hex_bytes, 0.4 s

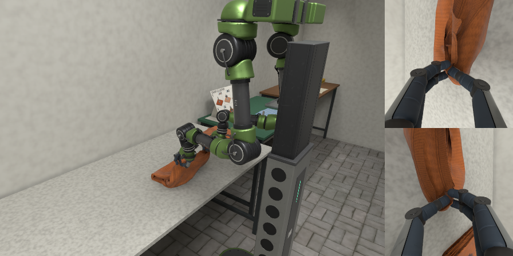R 105 717 1506, -59 78 22, -59 -60 54, 0, tips 0 -6 140, 12 6 144, -12 7 144. L -42 717 1323, -35 77 53, 66 60 -44, 0, tips 0 6 144, 12 -5 146, -12 -8 144. Base. Camera 1670, 1 36 93, 100 -3 0

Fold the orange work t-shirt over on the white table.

7CE59585A8807D57D7FFF8008008008008008008008008007D6A6F85D7907C8837FFF800800800800800800800800800800800800
